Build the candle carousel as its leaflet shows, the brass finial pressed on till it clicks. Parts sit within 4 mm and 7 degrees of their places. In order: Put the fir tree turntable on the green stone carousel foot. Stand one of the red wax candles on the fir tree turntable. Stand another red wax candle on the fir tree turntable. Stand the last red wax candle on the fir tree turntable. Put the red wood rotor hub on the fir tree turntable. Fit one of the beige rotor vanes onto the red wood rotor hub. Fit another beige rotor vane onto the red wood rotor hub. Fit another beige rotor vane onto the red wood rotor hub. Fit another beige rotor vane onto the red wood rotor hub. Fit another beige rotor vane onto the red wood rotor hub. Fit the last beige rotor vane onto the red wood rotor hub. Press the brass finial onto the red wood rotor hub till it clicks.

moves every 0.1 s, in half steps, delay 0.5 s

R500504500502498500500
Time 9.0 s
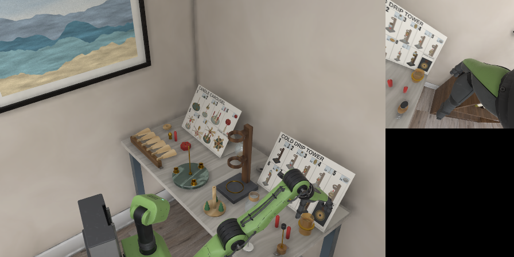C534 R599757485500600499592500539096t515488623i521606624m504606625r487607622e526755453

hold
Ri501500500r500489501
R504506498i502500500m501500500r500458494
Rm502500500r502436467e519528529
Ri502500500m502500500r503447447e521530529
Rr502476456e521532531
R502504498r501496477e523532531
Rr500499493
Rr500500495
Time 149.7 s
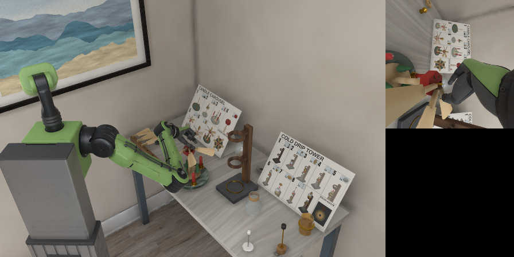C534 R492775624568572486520500598016t516524625i515567626m506543572r490541565e469759539

R516506461502512500500
R508500454500514500500
R500500454500514500500
R492500456500512500500
R486498457500510500500
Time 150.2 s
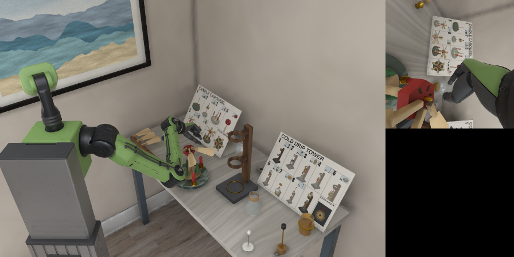C534 R499779632568572487518500598013t515527625i515567626m506543574r490541565e468759543

R478500459
R474500463
R473500471498498500500
R475500479498496500500
R483500489
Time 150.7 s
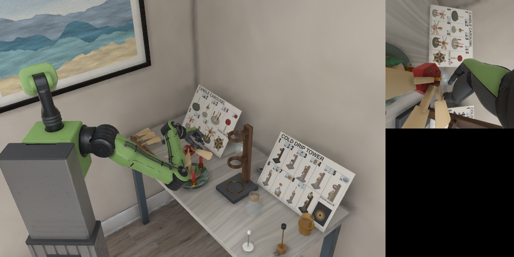C534 R499779620567572480529500596013t515527625i515567626m506543574r490541565e473755534

R494500496
hold
hold
hold
R504478504500510500500
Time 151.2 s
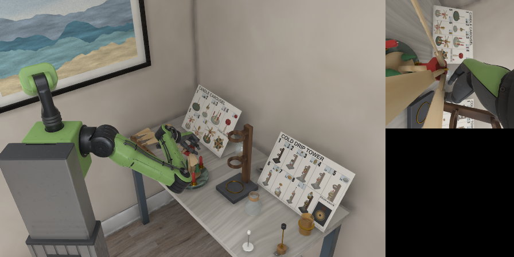C534 R493779612567572480529500596013t515527625i515567626m506543574r490541565e475753529

R506454508500518500500
R497438516502514500500
R481436525504504502500
R460440544506488504500
R443450563506474504500
R437466575506464504500
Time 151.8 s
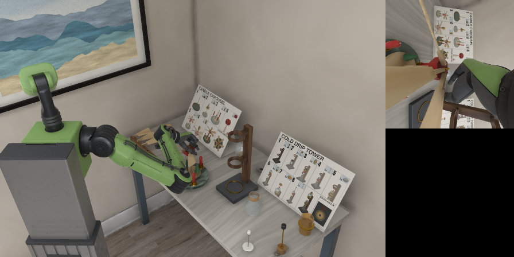C534 R493776612566572477533500594013t515527625i515567626m506543574r490541565e474754533

R436484581504462504500
R436502581504462504500
R434516583502462504500
R434532581500464504500
R432544581500466504500
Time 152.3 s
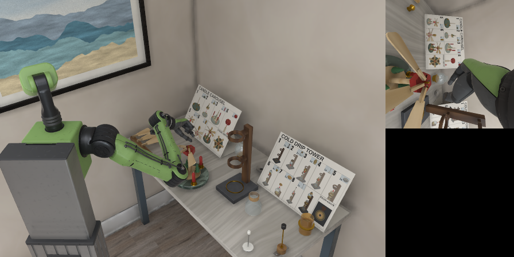C534 R484761624565575485525497597013t515527625i515567626m506543574r490541565e466760548

R431552575498468504500
R429560567498470504500
R427566561496472504500
R424570556496474504500
R422570550496476506500
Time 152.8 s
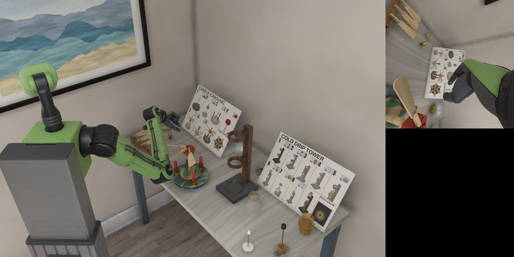C534 R467765646563577508492496600013t515527625i515567626m506543574r490541565e447769561

R420570544494478506500
R416568540494478506500
R412566538496478504500
R409564534496478504500
R407560532498478504500
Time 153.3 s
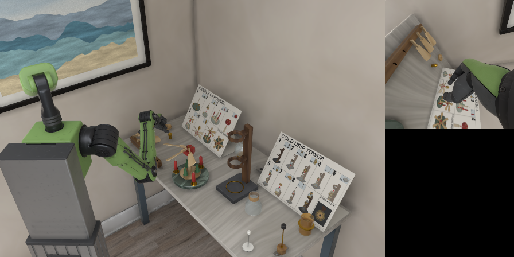C534 R448781664557580521467499595013t515527625i515567626m506543574r490541565e429774567

R409554532500480504500
R415548532500482504500
R439542529500486502500
R463536526
R483522515502496500500
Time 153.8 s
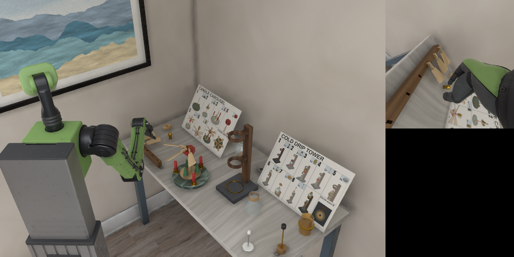C534 R426799674549583527449501586013t515527625i515567626m506543574r490541565e413775572

hold
hold
hold
R504510506500502502500
R508522510500504502500
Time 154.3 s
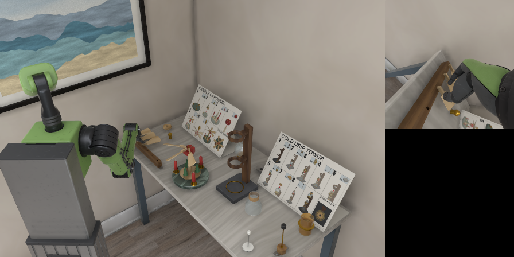C534 R410810682544584533439501580013t515527625i515567626m506543574r490541565e405772576

R513526511500504500500
R515524511t500505500i500495500
R512522509500502500500i500494500
R508516506500502500500t500505500i500494500
R504508504t500505500i501494500
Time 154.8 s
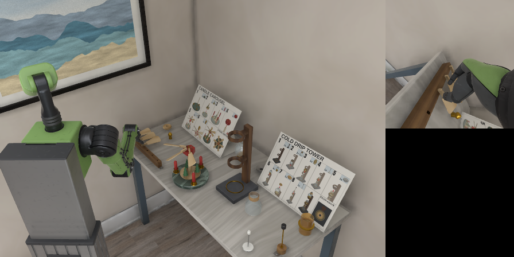C534 R410812683544584533440500580013t515527625i515567626m506543574r490541565e406771577

Rt500505500i501494500
Rt500505500i501494500
Rt500500499i501494500
R500502500t500502499i500494499
Rt501508498i501494498m500500499
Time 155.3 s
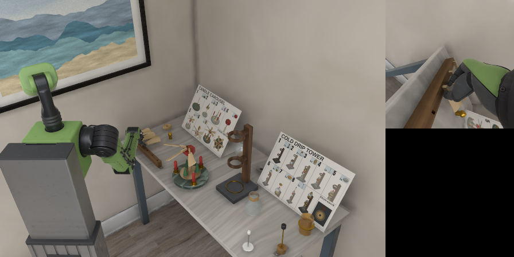C534 R413818685545584532442500581005t515532625i515561626m506543574r490541565e407770579

Rt501514496i502490495m500500497r500500497
Rt502517495i503487494
Rm500500497r500500497
Ri502486495m500500497r500500497
R498500498t501515495m500500497
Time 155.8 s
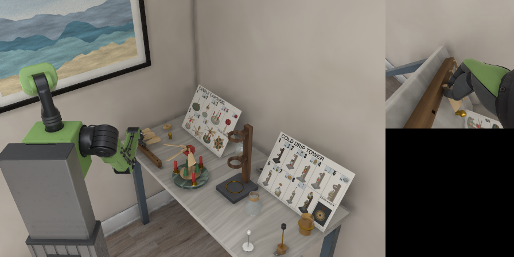C534 R414818685545584532442500581000t515534625i516554626m506543574r490541565e407770579

R498490498i501486494m500500497r500500497
R498480500
R498472502i502485494m500500497r500501497
R500470500t501510497i502490496m500500497
R502466500t501506498i501493498m500500497r500501498
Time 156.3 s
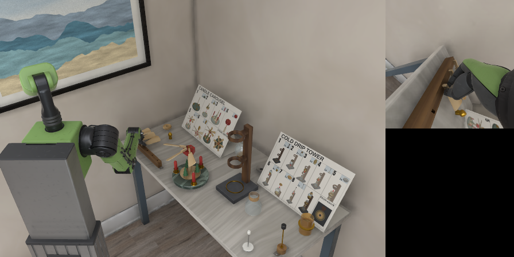C534 R414817685545583532442500581000t516537624i517554626m506544570r490541561e407770579

R506462500500502500500m500501498r500501499
R520448497500504500500r500501500
R536436490500506498500m500501500
R553430484502510496500
R571428477502514496500
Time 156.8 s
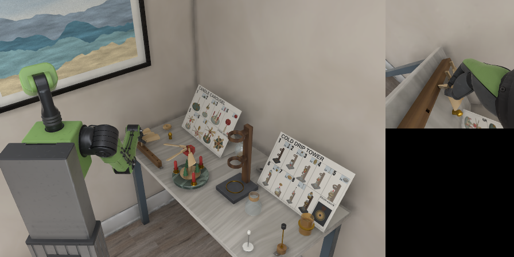C534 R413812685545584532442500581000t515537624i516555626m506544565r490542557e407770579

R581432468502518498500t501508498m500500501
R584438464502520498500t502509497i502491496
R586444458502522498500t502511497i502489496m500500499r500500499
R586448454502524498500t502512496i502488495
R586452448500526498500t502513496i502487495m500500498
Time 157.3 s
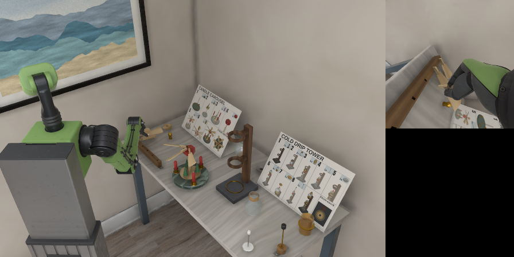C534 R422796682548583530446500584000t515536624i516555626m507545564r490543557e413771578

R586454444500526498500t502515495i503485494
R581456438502528498500
R579460432502530498500i502485494r500501499
R577462428500532498500t502514495
R575466427498534500500
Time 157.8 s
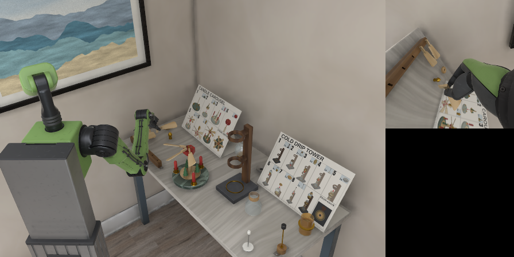C534 R444781671554581522464499593000t515537624i516555625m507545564r490543556e428771573

R571468425498536500500
R568472421500538498500
R564478419500538498500
R558484419498538498500
R552490422498538498500
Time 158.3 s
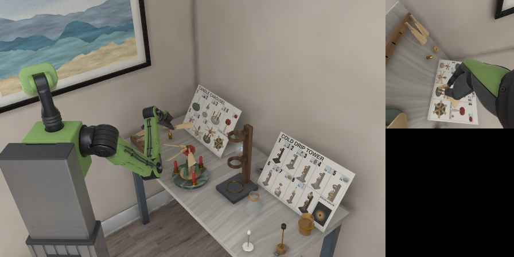C534 R465770654559580507490498600000t515537624i516555625m507545563r490543556e446768564

R549496428498538498500
R541512438496532498500
R534528450496522498500
R519540471498508498500t503512496i502488495
R508542490498496498500t502507498i501492497
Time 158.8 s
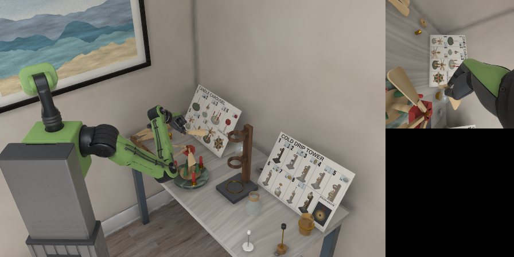C534 R481764632559580487524499597000t515537624i516555625m507545563r490544555e463761553

R500528500t502506499i501493498m500500501r500499501
Rt502506498
Rm500500502r500499502
hold
R500500500
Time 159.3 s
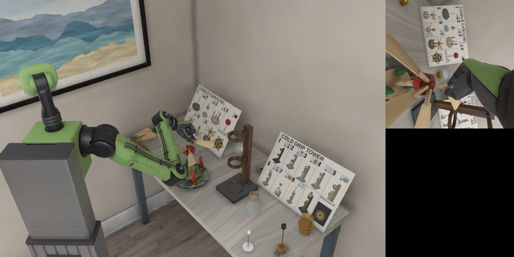C534 R489770619556579474542500591000t515537624i516555625m507545563r490544555e469759543

R500506496504496498500
R500510494506492496500
R500512494506492496500
R500512498502494498500
hold
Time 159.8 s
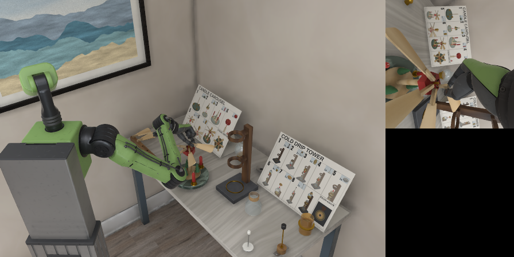C534 R489773619556579475540500591000t516536624i516555626m507545565r490542557e468759542

hold
hold
hold
R500508500502500502500
R500516500502498502500t500507498
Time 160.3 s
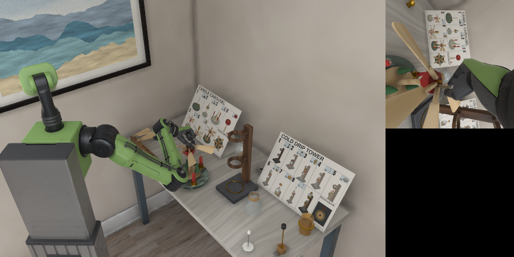C534 R490775619560578480535496593000t516536624i516555626m507545565r490542557e470758537

R500518500
R500516500500496500500
hold
Rt500505499i501494498
R498498500t500502500i500498500
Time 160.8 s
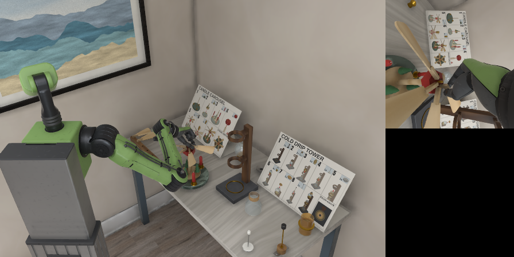C534 R490777619559578481535496593000t516536624i516555626m507545565r490542557e470758536

Rt500499500i500501500
Rt501498500i500502500
Rt501497499i500503499
Rt500496500i499505500
Rt500490500i499512500m500498503r500499504
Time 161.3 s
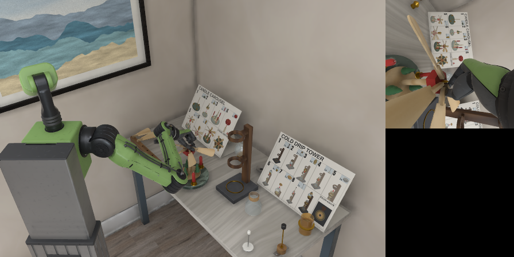C534 R490779619559578482533496594000t515536624i516555626m507545565r490542557e470759535

Rt500489500i499512499m500499504r500499505
Rt500490500i499509499m500500503r500499506
Rt501495500i500502500m500500502r500499505
Rt500502500i500498500m500500502
hold
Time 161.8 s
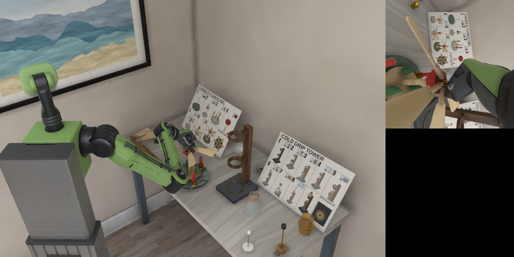C534 R490779619559578482533496594005t515533624i516559626m507545565r490542558e470759535

R502496502t500504500i500498500m500500502
R508480508496508500500t500503500m500500502
R517466515492516502500
R527474529m499500502
R538490540m499500502
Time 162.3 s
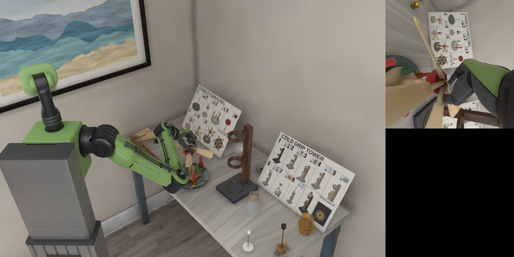C534 R489779619559578482533496594017t515523624i515568625m507544570r490540565e470759535

R542506542500498500500m500500502
R540514534m500500502
R528518507500502500500
R517518477500510500500
R506512456502514500500
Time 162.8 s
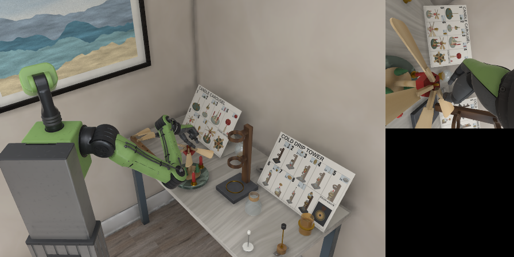C534 R494774623557578475540500592013t515527624i515567625m506543572r490540565e468759545

R498504450502516500500
R488500453500514500500
R480500457500512500500
R470500461
R464498466
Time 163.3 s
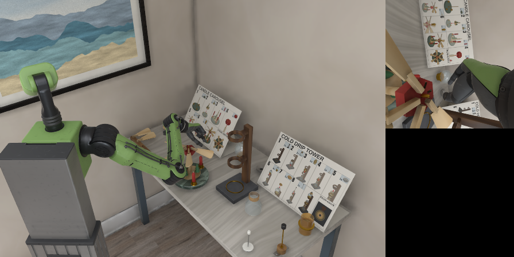C534 R501778625555579473544500590013t515527624i515567625m506543574r490540565e469758544

R465500474498496500500
R469500481498494500500
R480500491
hold
hold
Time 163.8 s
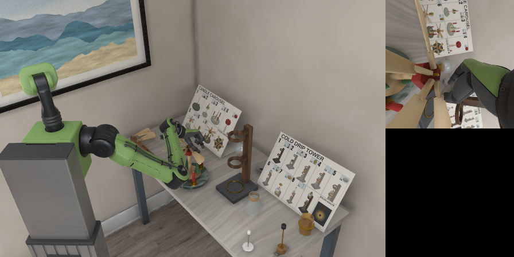C534 R496778614553579468552499585013t515527624i515567625m506543574r490540565e472756537

R500500502500500500500
R500498500
R504480502500508500500
R506458504500514500500
R497442514504508500500
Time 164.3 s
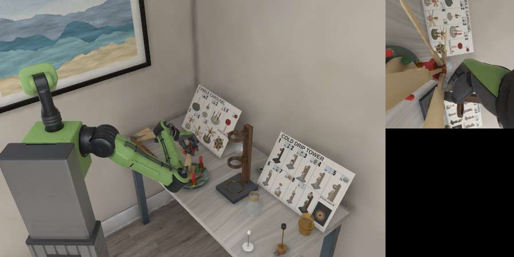C534 R491778610554579469550500587013t515527624i515567625m506543574r490540565e472757534

R481440525506496500500
R462444540508482502500
R450454550510472502500
R447466558512466499500
R447480560512464499500
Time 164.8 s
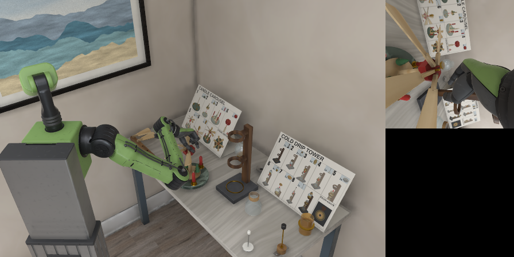C534 R491771611552579467555499584013t515527624i515567625m506543574r490540565e472756540

R445490565510462500500
R443496569508462500500
R441504575508464500500
R438514579508464500500
R436524581506464500500
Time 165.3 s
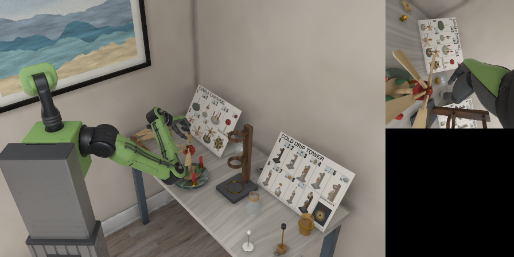C534 R480760626557581488533491594013t515527624i515567625m506543574r490540565e465760549

R436532581504466500500
R436540579502470502500
R435546577500472502500
R433550573500474502500
R431554569498476502500
